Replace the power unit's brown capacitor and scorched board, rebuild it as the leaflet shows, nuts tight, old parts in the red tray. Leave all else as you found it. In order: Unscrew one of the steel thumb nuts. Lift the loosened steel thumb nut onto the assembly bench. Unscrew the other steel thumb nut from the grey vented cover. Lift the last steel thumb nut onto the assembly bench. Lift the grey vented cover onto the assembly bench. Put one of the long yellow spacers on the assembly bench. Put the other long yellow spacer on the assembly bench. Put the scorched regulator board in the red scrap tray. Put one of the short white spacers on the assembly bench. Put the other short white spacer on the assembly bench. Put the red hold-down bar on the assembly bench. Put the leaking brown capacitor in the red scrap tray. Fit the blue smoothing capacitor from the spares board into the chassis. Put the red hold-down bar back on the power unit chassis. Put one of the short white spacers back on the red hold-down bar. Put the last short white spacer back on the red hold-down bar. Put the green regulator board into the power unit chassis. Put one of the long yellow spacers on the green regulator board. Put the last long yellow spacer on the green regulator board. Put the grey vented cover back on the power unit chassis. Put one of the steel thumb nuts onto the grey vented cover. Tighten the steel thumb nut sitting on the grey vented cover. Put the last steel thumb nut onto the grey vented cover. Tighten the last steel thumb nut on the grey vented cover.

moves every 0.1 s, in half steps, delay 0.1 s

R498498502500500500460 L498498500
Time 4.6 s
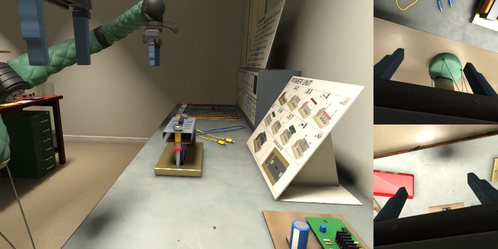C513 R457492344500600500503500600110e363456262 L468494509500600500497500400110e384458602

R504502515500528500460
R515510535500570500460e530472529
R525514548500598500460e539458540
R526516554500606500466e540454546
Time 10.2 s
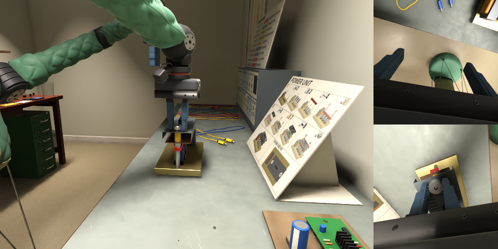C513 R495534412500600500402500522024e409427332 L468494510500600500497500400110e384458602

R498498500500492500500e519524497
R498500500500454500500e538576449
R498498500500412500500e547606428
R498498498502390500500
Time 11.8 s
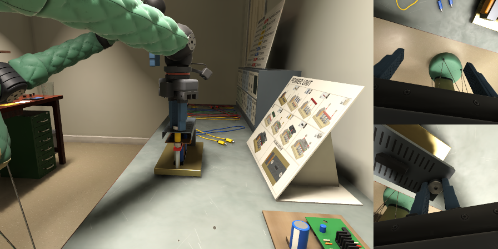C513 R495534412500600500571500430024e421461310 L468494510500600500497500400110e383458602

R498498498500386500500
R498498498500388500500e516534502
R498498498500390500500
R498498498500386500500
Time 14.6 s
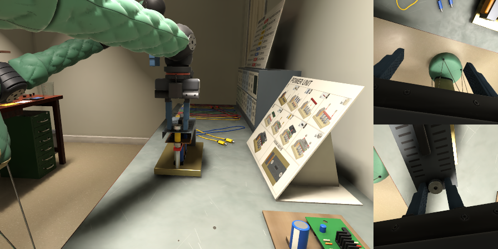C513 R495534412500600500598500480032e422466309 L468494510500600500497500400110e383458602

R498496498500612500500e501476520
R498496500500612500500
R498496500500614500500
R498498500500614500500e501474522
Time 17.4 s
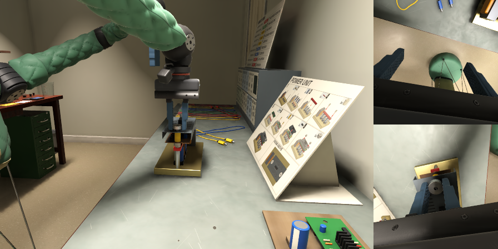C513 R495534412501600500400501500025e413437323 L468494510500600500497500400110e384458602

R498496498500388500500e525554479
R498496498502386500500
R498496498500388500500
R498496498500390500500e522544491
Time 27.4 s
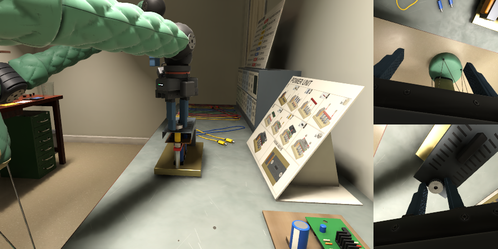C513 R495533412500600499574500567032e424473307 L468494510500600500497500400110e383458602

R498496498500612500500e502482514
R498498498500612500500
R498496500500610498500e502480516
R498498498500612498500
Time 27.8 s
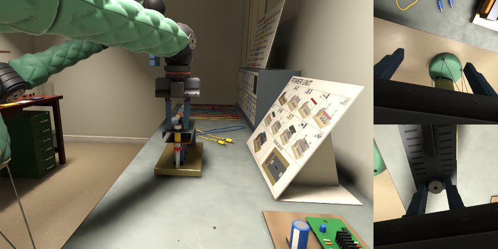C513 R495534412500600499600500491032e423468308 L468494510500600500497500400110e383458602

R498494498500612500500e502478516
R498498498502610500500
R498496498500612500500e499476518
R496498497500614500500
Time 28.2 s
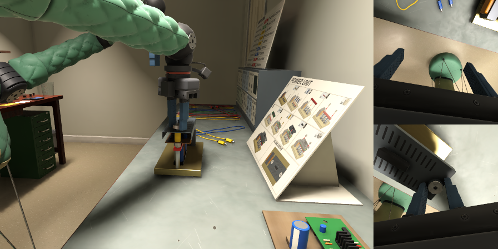C513 R495533412500600500562500421032e421462310 L468494510500600500497500400110e383458602

R496496499500612498500
R498496500500612498500e499472522
R498496500500612500500
R498496498500612500500
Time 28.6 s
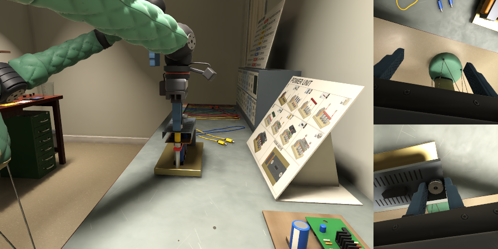C513 R495533412500600500485500401032e419455312 L468494510500600500497500400110e383458602

R498498498500614500500e498470526
R498498498500612500500
R498496498500614500500
R498496498500612500500e497468532
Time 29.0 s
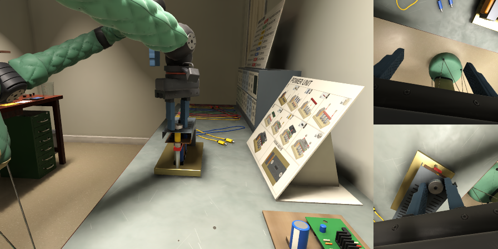C513 R495533412500600500417500445032e417447316 L468494510500600500497500400110e383458602

R496496499500610500500
R496496499500604498500
R498498498500568498500
hold
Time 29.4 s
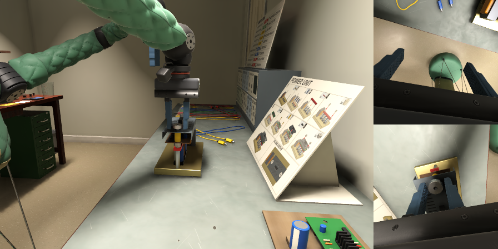C513 R495533412501600500402501520032e413437322 L468494510500600500497500400110e384458602

hold
hold
R498496498500500500489
hold
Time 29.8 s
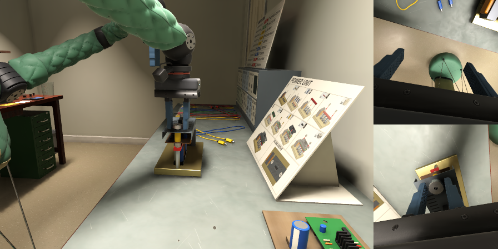C513 R495533412500600500402500521025e413437322 L468494510500600500497500400110e384458602

hold
hold
R498496500500492500500
R498496500500454500500
R496496499500414500500e522542487
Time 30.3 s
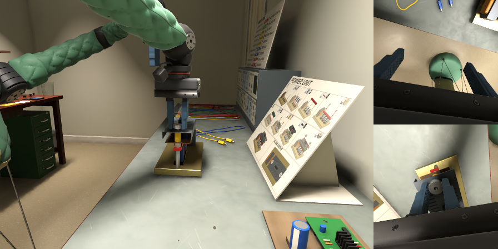C513 R495533412500600500401500516024e414439321 L468494510500600500497500400110e384458602

R496496499502392500500
R496496499502386500500
R496496499500386500500e525552483
R496496499500386500500
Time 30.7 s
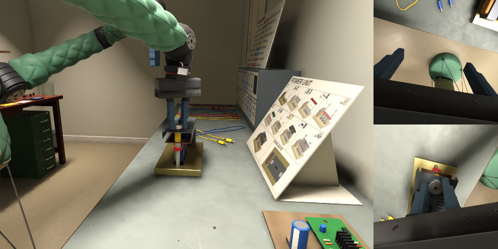C513 R495533412500600500412500452024e416446317 L468494510500600500497500400110e383458602

R496496499500386500500
R496496499500388500500e519546493
R496496499500386500500
R496496497500386502500
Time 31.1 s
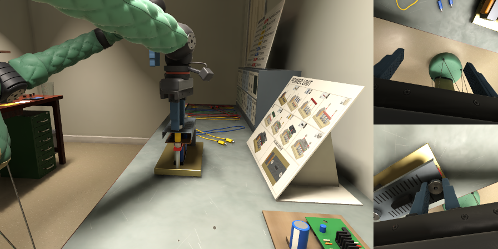C513 R495533412500600500475500403024e419454313 L468494510500600500497500400110e383458602

R496496497500388502500e519544495
R496496497500388500500
R496496497500386500500e516536498
R496496497500386502500
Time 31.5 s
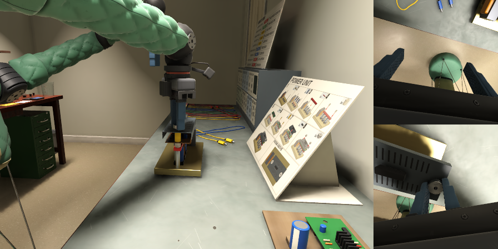C513 R495533412501600499562499422024e421462310 L468494510500600500497500400110e383458602

R496496497500386502500
R496496497500390500500e516538500
R496496497500390500500
R496496497500388502500e516534504
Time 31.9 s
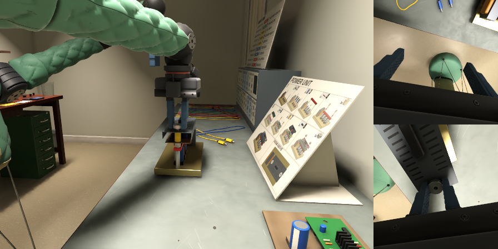C513 R495533412501600499600499493024e422469308 L468494510500600500497500400110e383458602

R496496497500388502500
R496496497500390500500e514530504
R496496497500388500500
R498496498500388502500
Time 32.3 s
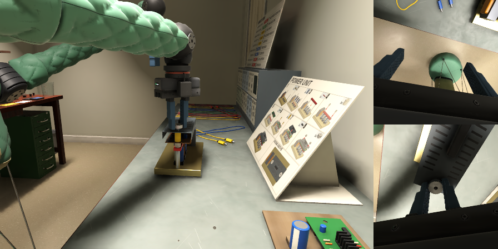C513 R495533412501600500580500560024e423473307 L468494510500600500497500400110e383458602

R498496498500388502500e513528508
R498496498500388500500
R498496498500388500500
R498496498500396500508e513526508
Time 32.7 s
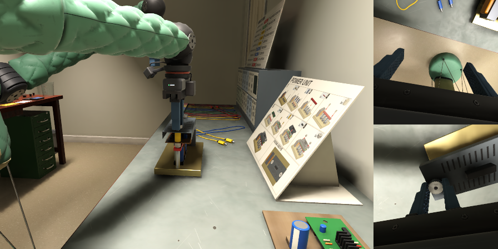C513 R495533412500600500510500599024e424478306 L468494510500600500497500400110e383458602

R498496498500434500500
R498496498500474500500
hold
R498498500500508500500
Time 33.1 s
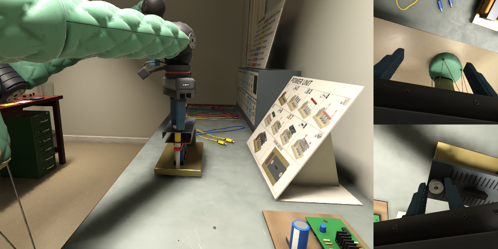C513 R495533412500600500461500592032e425480306 L468494510500600500497500400110e383458602

R498498500500546500500
R496498497500586498500e502488510
R496496497500608498500
R496496497500610500500
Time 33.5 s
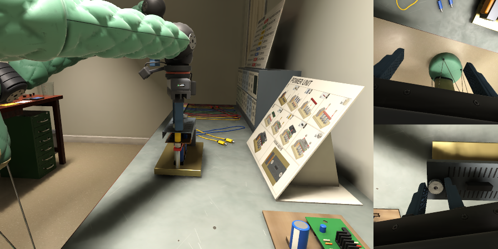C513 R495533412501600500503500600032e424477306 L468494510500600500497500400110e383458602

R498496498500612500500e504482515
R498498498500614500500
R498496500502612500500
R498498500502612498500e502484512
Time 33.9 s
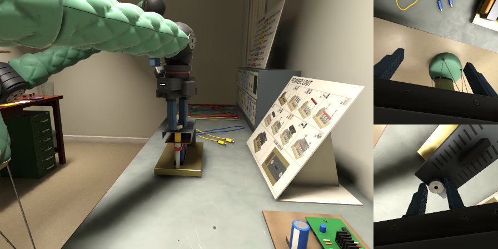C513 R495533412500600499575500566032e424473307 L468494510500600500497500400110e383458602

R498498498500610498500
R496496497500612500500
R496496497500612500500e502482516
R498498498500612500500
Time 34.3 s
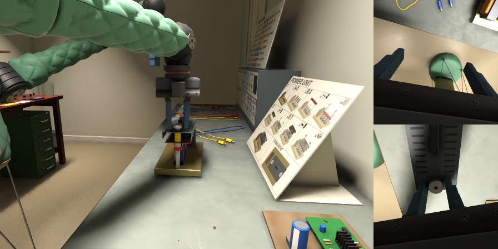C513 R495533412500600499600500501032e423469308 L468494510500600500497500400110e383458602

R498496500500612500500e502480516
R498496498500610498500
R498496498500610498500e499474518
R498498498500614500500
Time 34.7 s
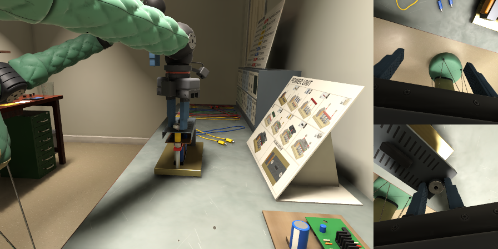C513 R495533412500600499570500428032e421463310 L468494510500600500497500400110e383458602

R498496500502614500500
R498496500500612500500e499474520
R498498498500610500500
R496496497500614500500
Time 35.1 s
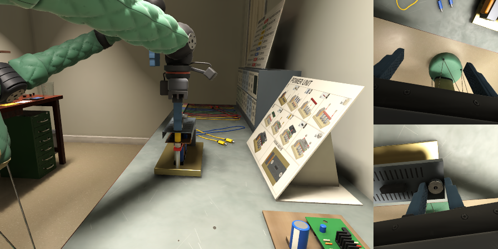C513 R495533412500600500495500400032e419456312 L468494510500600500497500400110e383458602

R496498497500612498500e498470526
R498496498500612498500
R498496500500612500500
R498496498500614500500e499468534
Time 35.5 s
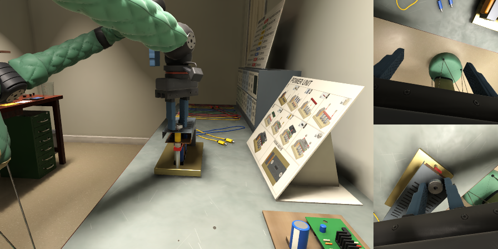C513 R495533412500600500424500435032e417448316 L468494510500600500497500400110e383458602

R498496498500614500500
R498496498500604500500
R498498498500568500500
hold
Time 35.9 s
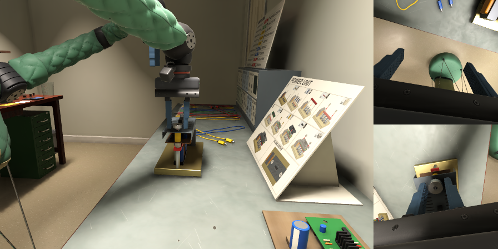C513 R495533412500600500401500511032e414439321 L468494510500600500497500400110e383458602

hold
hold
R496498497
R496498497500500500489
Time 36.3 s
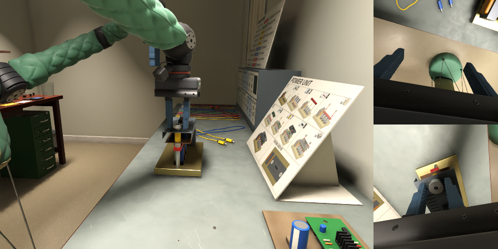C513 R495533412500600500402500521032e414438322 L468494510500600500497500400110e384458602

hold
R498498500
hold
R498498500502492500500
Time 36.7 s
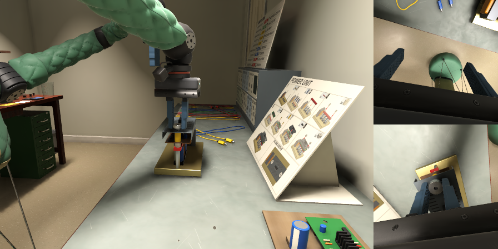C513 R495533412500600500402500521024e414438322 L468494510500600500497500400110e383458602

R498498500502454500500e516526498
R498498500500414500500
R498498500500392500500
R496498499500388500500
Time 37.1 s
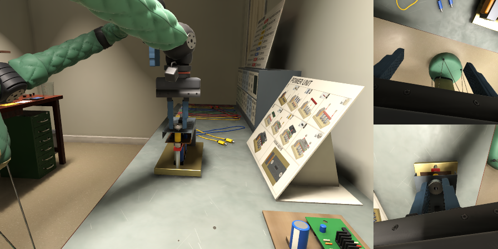C513 R495533412500600499402500480024e415441320 L468494510500600500497500400110e384458602

R496498499502388500500e523550483
R496498499502386500500
R496498499500386500500
R496498499500388500500
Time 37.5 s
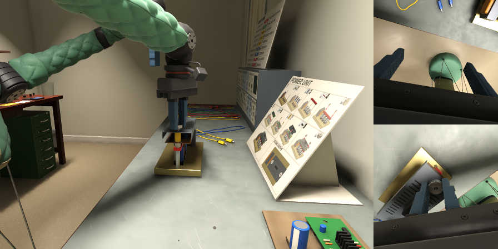C513 R495533412500600500448500414024e418450315 L468494510500600500497500400110e383458602

R496498499502388500500e519544493
R496498497502388502500
R496498497500386502500
R496498497500388500500e517542496
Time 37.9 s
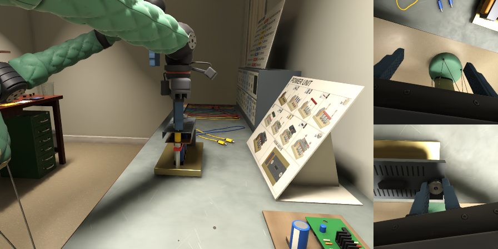C513 R495533412500600499527500404024e420458311 L468494510500600500497500400110e383458602

R496498497500388500500
R496498497500388500500
R496498497500386502500e516538500
R496498497500388502500
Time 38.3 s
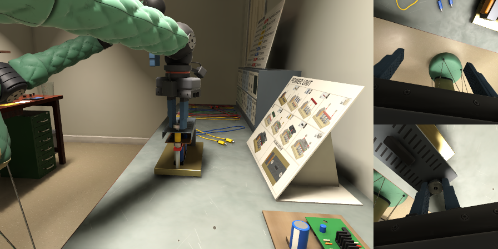C513 R495533412500600499589499454024e422465309 L468494510500600500497500400110e383458602

R497498495500388500500e516536502
R497498495500390500500
R497496495500388500500e514530504
R499496496500388502500
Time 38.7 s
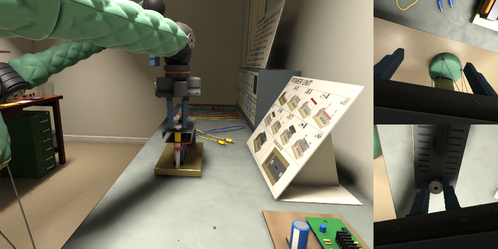C513 R495533412501600500590499543024e423472307 L468494510500600500497500400110e383458602

R498496498500388502500
R498496498500388500500e513528506
R498496498500388500500
R498496498498386500500
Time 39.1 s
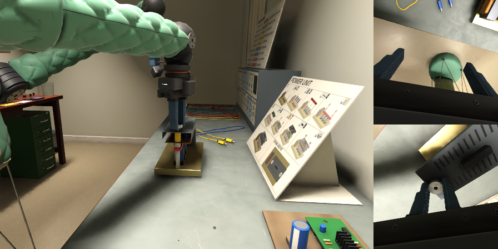C513 R495533412500600500541500591024e424476307 L468494510500600500497500400110e383458602

R498496498500386500500e511526506
R498496498500396500500
R498496498500434500500
hold
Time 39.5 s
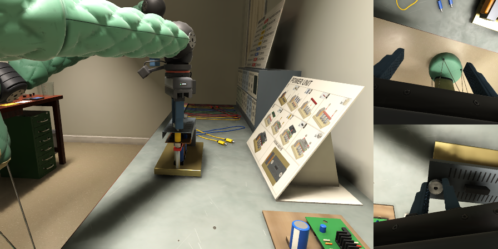C513 R495533412500600500466500594024e425479306 L468494510500600500497500400110e383458602

R498496498500496498500
hold
hold
R498480498
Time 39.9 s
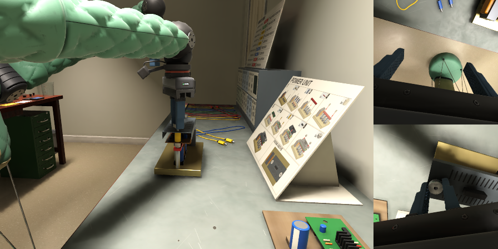C513 R495532412501600500461500592024e425480306 L468494510500600500497500400110e383458602

R503462496500506500500
R520440491500538500500
R543430482500570500500e506464529
R571446474500588500500e513470538
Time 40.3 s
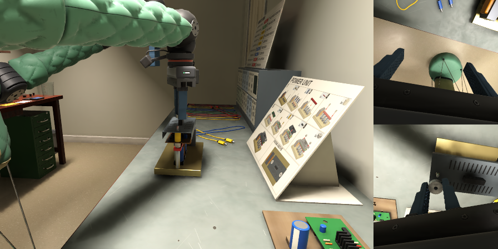C513 R498524411501600500479500598024e425477307 L468494510500600500497500400110e383458602

R590478467500590500500e522490544
R601508460500594500500e526506544
R597526462500592498500e531516547
R580552467500592498500e530528541
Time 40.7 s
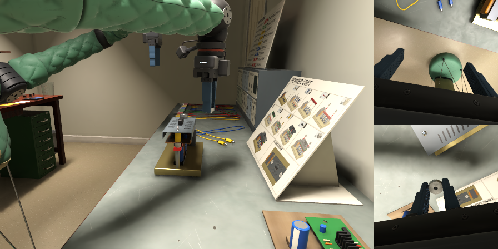C513 R517521404500600500544501590024e427472314 L468494510500600500497500400110e383458602

R560576477500594498500e529536535
R533596485500592498500e523542522
R513606492500592498500
R503608496500590498500
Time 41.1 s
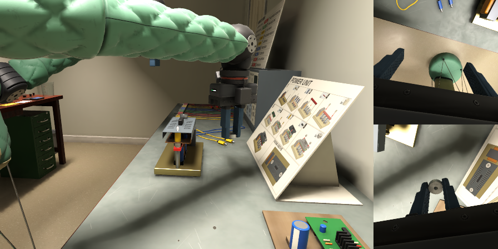C513 R529541400500600500594500535024e431479318 L468494510500600500497500400110e383458602

R498610500500588500500
R496594499500556500500
R496576499500524500500
R498548498
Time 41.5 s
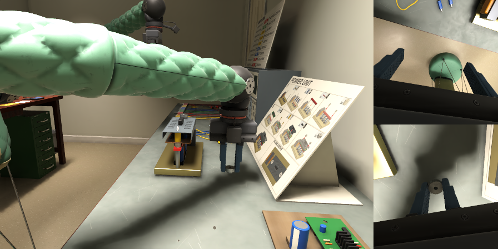C513 R529560400499600500600501493024e433486318 L468494510500600500497500400110e383458602

R498526500
R498510500
R496510497e508512513
R498506498
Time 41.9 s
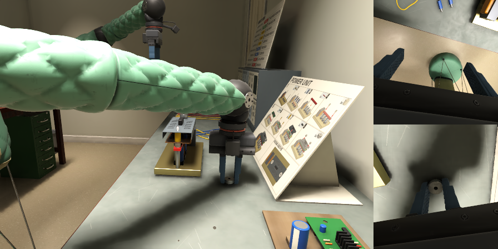C513 R529566400499600500600500491024e434490318 L468494510500600500497500400110e383458602

hold
hold
R498500498500500500512
hold
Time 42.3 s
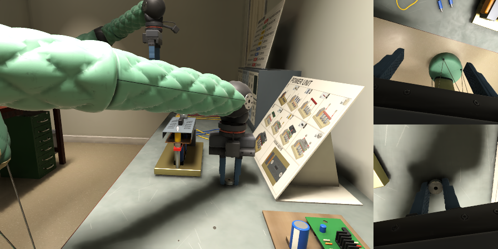C513 R529567400500600499600500491032e434490318 L468494510500600500497500400110e383458602

hold
hold
hold
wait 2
R498484500
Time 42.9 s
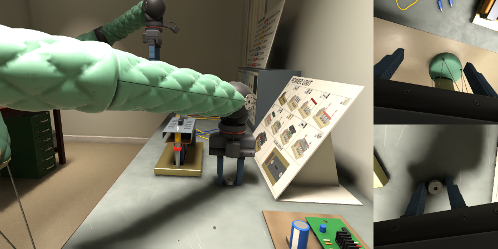C513 R529567400499600499600500491036e434490318 L468494510500600500497500400110e383458602

R498470500
R498454500
R496444497500506498500
R498422498500544498500
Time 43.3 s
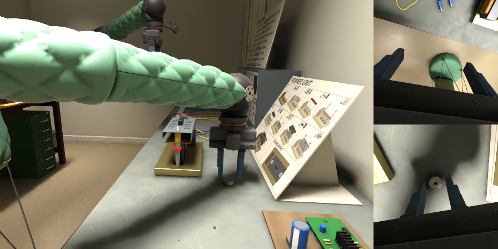C513 R529561400500600499600500491036e433487318 L468494510500600500497500400110e383458602

R498404498500584500500e497454520
R495390503500604500500e496442526
R491394509500606500500e496444528
R482402524500606500500e497446532
